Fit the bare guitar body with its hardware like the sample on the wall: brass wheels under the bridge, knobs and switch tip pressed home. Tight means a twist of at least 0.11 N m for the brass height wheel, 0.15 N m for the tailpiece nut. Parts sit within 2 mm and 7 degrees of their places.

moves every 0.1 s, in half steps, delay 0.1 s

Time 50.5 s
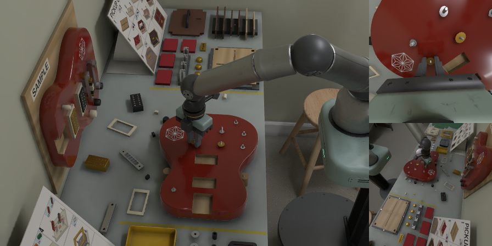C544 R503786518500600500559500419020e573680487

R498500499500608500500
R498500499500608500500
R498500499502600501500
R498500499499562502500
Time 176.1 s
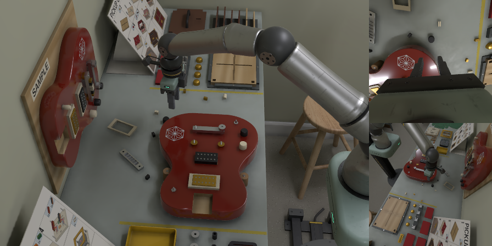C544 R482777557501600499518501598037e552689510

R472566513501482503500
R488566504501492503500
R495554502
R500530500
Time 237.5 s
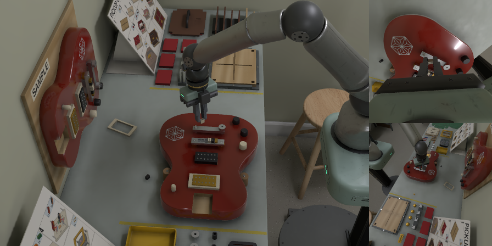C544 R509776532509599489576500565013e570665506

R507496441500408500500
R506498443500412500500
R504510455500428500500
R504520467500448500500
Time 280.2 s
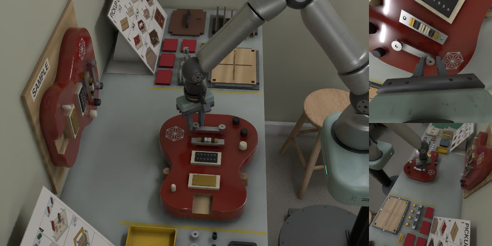C544 R504782533500600500421500438028e573667548

R500500500500392500500
R500502500500400500500
R500502500498438499500
R500504500498480499500
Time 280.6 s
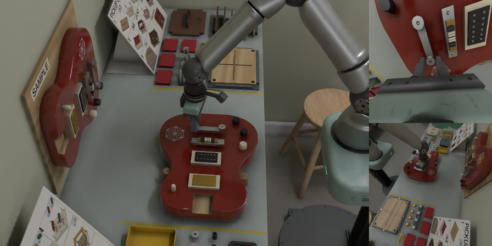C544 R504782533500600501486501401028e574670555

hold
hold
R500500500500500500472
hold
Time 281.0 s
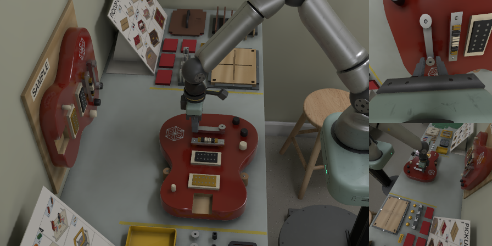C544 R504782533500600500490500401028e573670556

hold
hold
R500500500500508500500
R500500500500546500500
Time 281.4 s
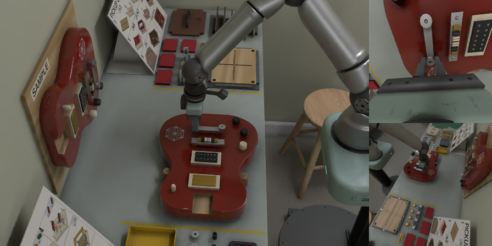C544 R504782533500600500487500401022e573670555

R500500500500588500500
R500500500502606501500
R500500500502608501500
R500500500500608500500
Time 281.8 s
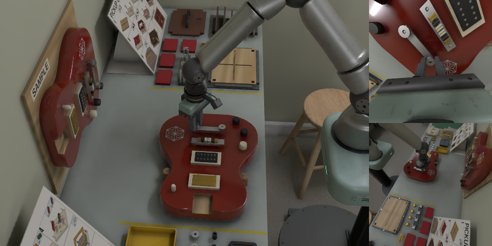C544 R504782533500600500423500436022e573667548

R500500500500608500500
R500500500500608500500
R500500500501608498500
R500500500503606499500
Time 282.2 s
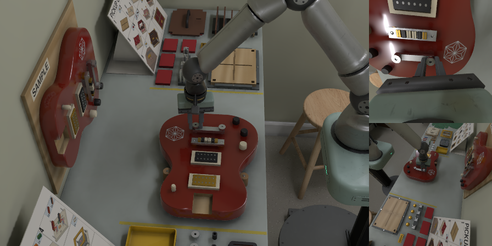C544 R504782533500600500401500514022e572665540

R500500500502606501500
R500500500500608500500
R500500500500608500500
R500500500500608500500
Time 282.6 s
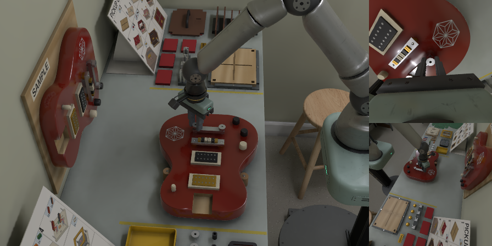C544 R504782533500600500444500583022e571663532

R500500500500608500500
R500500500500608500500
R500500500500608500500
R500500500503608499500
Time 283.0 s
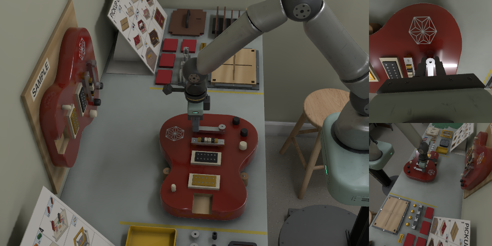C544 R504782533500600500523500597022e571663524

R500500500501608498500
R500500500500608500500
R500500500502608501500
R500498500502608501500
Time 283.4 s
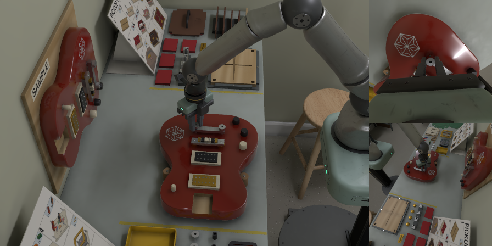C544 R504782533500600500588500548022e570664516

R500498500500608500500
R500498500500606500500
R500498500502608501500
R500498500500608500500
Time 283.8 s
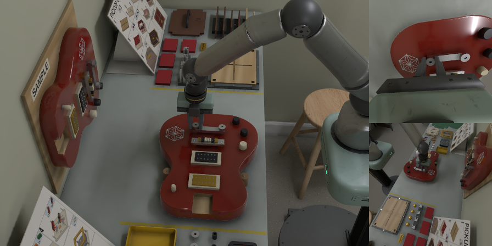C544 R504782533500600500594500467022e569665508

R500498500500608500500
R500498500501608498500
R500498500501608498500
R500498500500608500500
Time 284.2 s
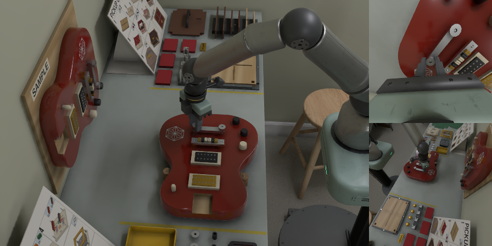C544 R504782533500600500539500408022e567668500

R500498500502608501500
R500498500502606501500
R500498500502600501500e493528450
R500498500500562500500
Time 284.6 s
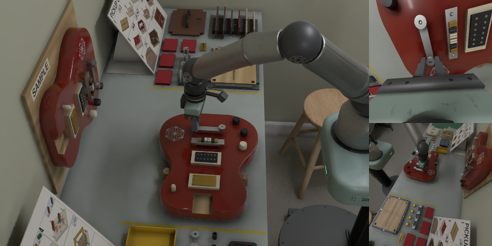C544 R504782533500600500460500408022e566673491

hold
hold
R500498500500500500500
hold
R500498500500500500510
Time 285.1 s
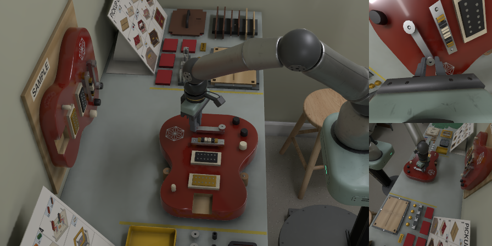C544 R504782533500600500452500412022e565674490

R500498500500500500507
R500498500
hold
R500500500501492498500
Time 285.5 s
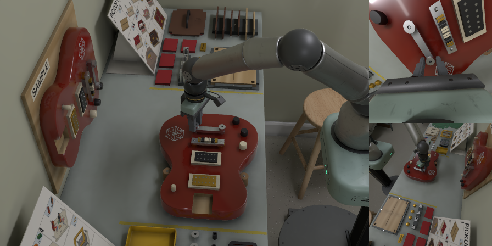C544 R504782533500600500452500412029e566674490

R500500500500454500500
R500502500500412500500
R502500501500396500500
R500500500500392500500
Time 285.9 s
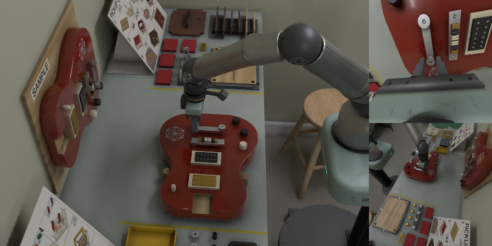C544 R504782533500600500505500400029e566671495

R500500500500392500500
R500500500500392500500
R500500500500392500500
R502500501498392499500
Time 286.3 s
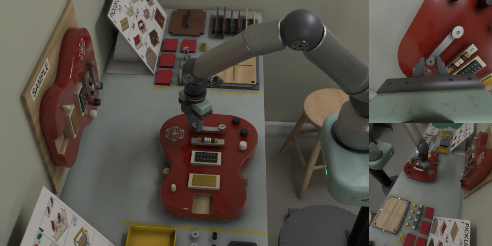C544 R504782533500600501578500437029e568667503

R500500500498392499500
R500498500500392500500
R500500500500394500500
R500500500498392499500
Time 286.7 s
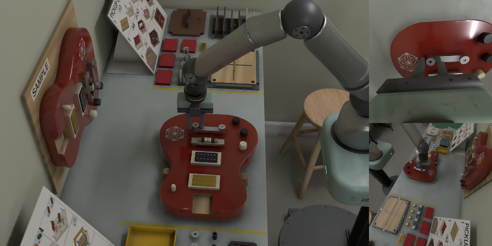C544 R504782533500600500599500516029e569665512

R500500500498392499500
R500500500500394500500
R500500500500392500500
R500500500500392500500
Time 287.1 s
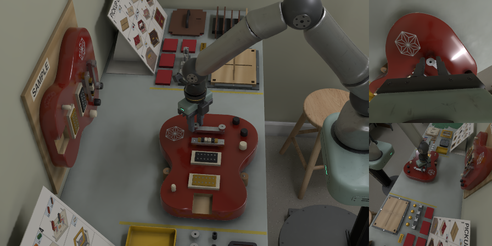C544 R504782533500600500554500584029e570664520

R500500500500392500500
R500500500500392500500
R500500500498394499500
R500500500498394499500
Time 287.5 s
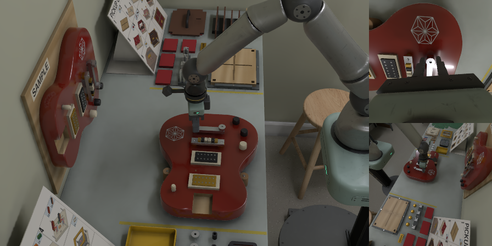C544 R504782533500600500475500597029e571663527

R500500500500392500500
R500500500500392500500
R502500501500392500500
R500500500500392500500
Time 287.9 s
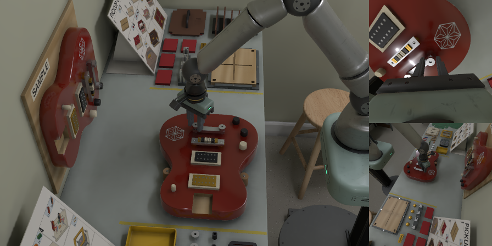C544 R504782533500600500411500546029e572664535

R500500500500392500500
R500502500498392499500
R500502500498392499500e502506530
R500500500500392500500
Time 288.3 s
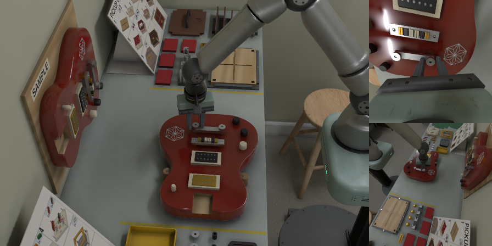C544 R504782533500600500406500465029e572666543

R500500500500392500500
R500500500500394500500
R500500500500392500500
R500500500498400499500
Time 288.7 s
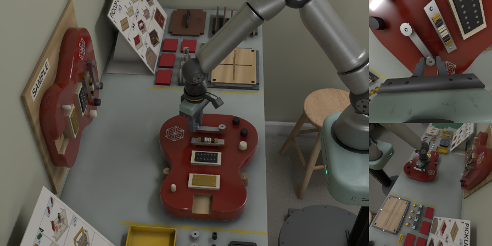C544 R504782533500600501463501407029e573668550

R500500500498440499500
R500500500500480500500
hold
R500500500500500500471
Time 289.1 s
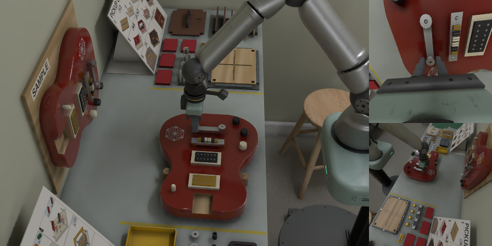C544 R504782533500600500490500401029e573669553

R500500500
hold
hold
R500500500500508500500
R500500500500546500500
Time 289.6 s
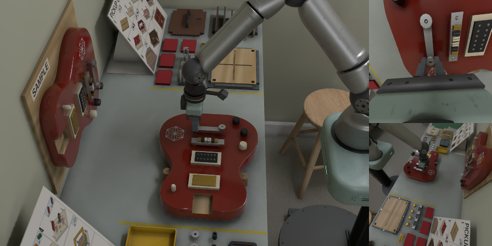C544 R504782533500600500489500401020e573669553

R500500500500588500500
R500500500500606500500
R500500500502608501500
R500500500502608501500
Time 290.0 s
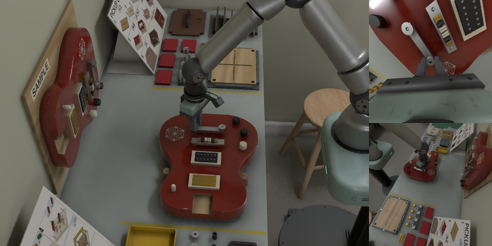C544 R504782533500600500430500428020e573666546

R500500500502608501500
R500500500500608500500
R500500500500608500500
R500500500502608501500
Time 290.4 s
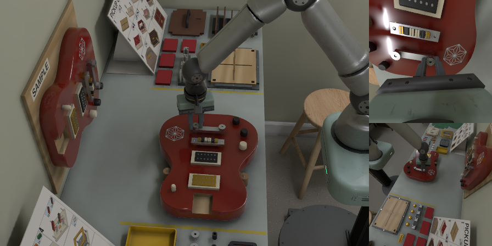C544 R504782533500600500400500504020e572664538

R500500500503608499500
R500500500500608500500
R500500500500606500500
R500498500500606500500
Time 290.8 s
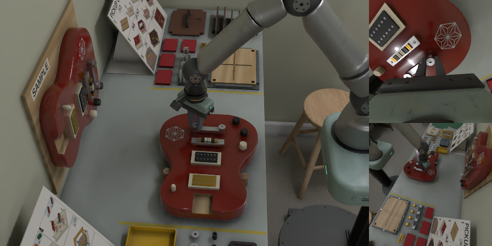C544 R504782533500600500436500576020e571663530

R500498500500608500500
R500498500500608500500
R500498500501608498500
R500498500501608498500
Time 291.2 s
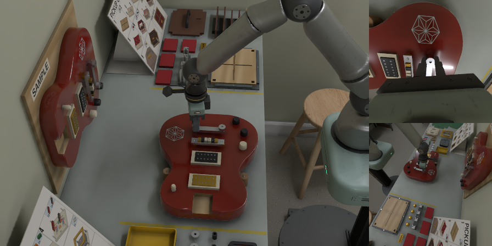C544 R504782533500600500513500599020e570663522

R500498500502608501500
R500498500502608501500
R500498500500608500500
R500498500500608500500
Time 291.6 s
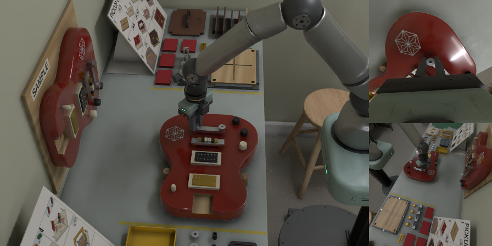C544 R504782533500600500582500557020e569664515

R500498500501608498500
R500498500501608498500
R500498500502608501500
R500498500502608501500
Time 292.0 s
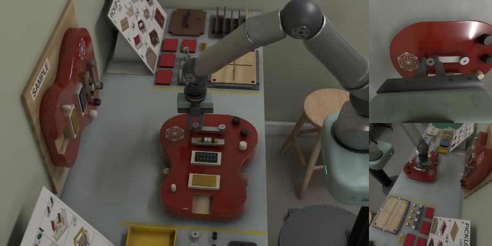C544 R504782533500600500597500477020e568666507

R500498500500608500500
R500498500500608500500
R500498500501608498500
R500498500501608498500
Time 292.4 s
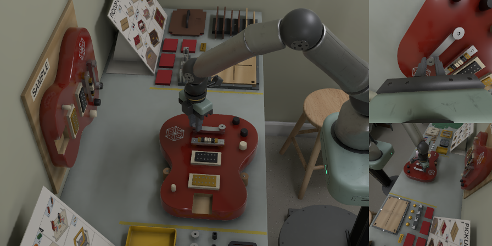C544 R504782533500600500548500412020e567669498

R500498500502608501500
R500496500502608501500
R500496500500600500500
R500496500500560500500
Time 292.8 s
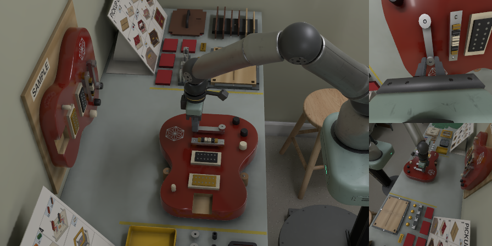C544 R504783533500600500468500405020e566673490

R500496500501520498500
hold
hold
R500496500500500500510
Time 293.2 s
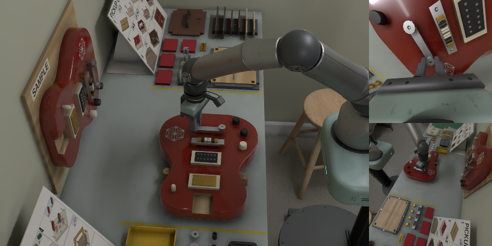C544 R504783533500600500452500412020e565674489

R500496500500500500508
hold
hold
R500502500500492500500
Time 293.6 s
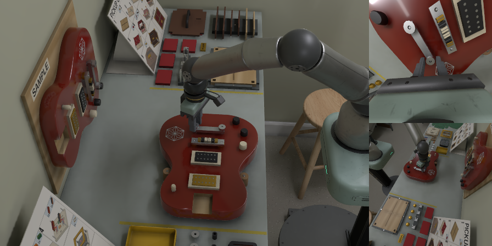C544 R504782533500600500452500412028e565674489

R500502500500452500500
R500500500500412500500
R502500501500396500500
R500500500500392500500
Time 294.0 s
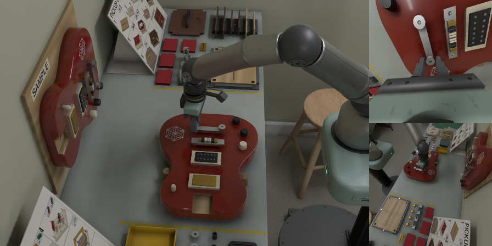C544 R504782533500600500495500400028e566671495

R500500500500392500500
R500500500500392500500
R500500500498392499500
R500500500498392499500
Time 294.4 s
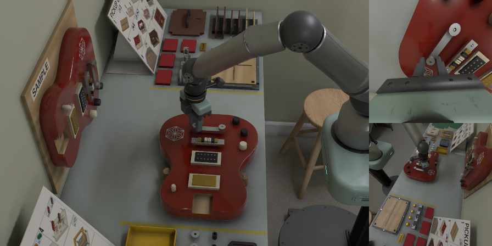C544 R504782533500600500571500430028e568667504

R500500500500392500500
R500500500500392500500
R502500501498392499500
R500500500498392499500
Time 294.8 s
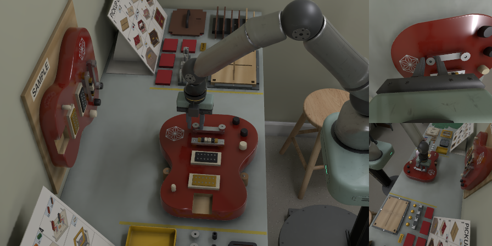C544 R504782533500600500600500506028e569665512

R500500500500392500500
R500500500500392500500
R500500500498392499500
R500500500498392499500
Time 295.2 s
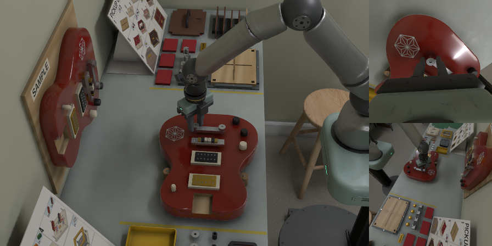C544 R504782533500600500563500578028e570664520

R500500500500392500500
R500500500500392500500
R500500500500392500500
R500500500500392500500
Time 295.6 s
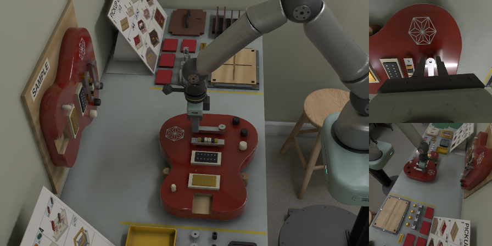C544 R504782533500600500484500599028e571663527

R500500500498392499500
R500500500498392499500
R500500500500392500500
R503500499500392500500
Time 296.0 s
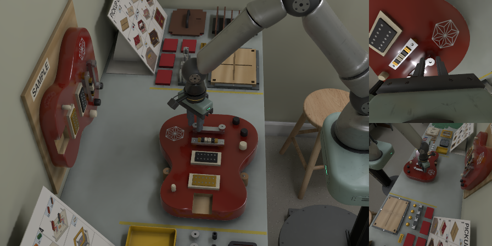C544 R504782533500600500416500554028e572664535

R502500501500392500500
R499500502500392500500e504506529
R500500500498392499500
R501500498498392499500
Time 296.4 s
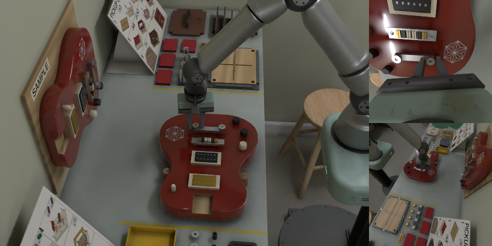C544 R504782533500600500404500473028e572666543

R500500500500392500500
R498502499500400500500
R499500502500438500500
hold
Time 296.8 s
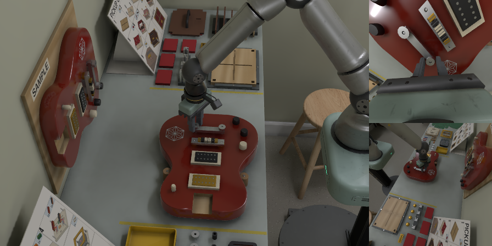C544 R504782533500600500449500414028e573668549

R501500498500496500500
R499502497500500500472
hold
R500500500
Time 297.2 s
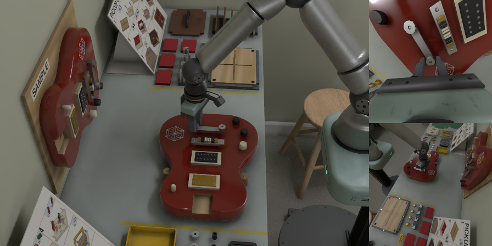C544 R504782533500600501452501412021e573668549

hold
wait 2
R500500500500544500500
R500500500500586500500
R500500500500600500500
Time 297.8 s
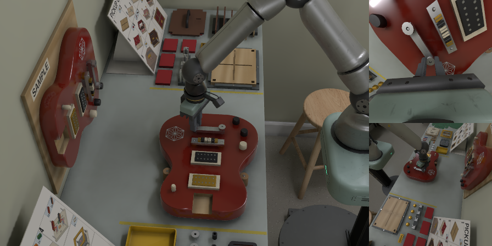C544 R504782533500600500433501426020e573667546

R500500500500602500500
R500500500500602500500
R500500500502602501500
R500500500502600501500
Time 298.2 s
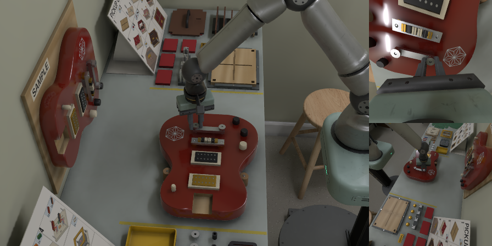C544 R504782533500600500400500495020e572665539

R500500500502600501500
R500500500500602500500
R500500500500602500500
R500500500500600500500
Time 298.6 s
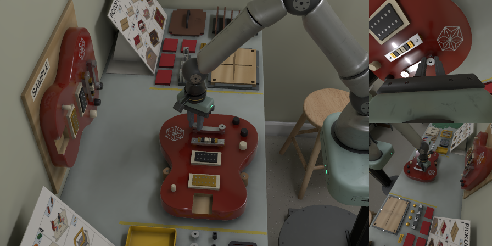C544 R504782533500600500426500567020e571664531

R500498500502600501500
R500498500502602501500
R500498500500602500500
R500498500500600500500
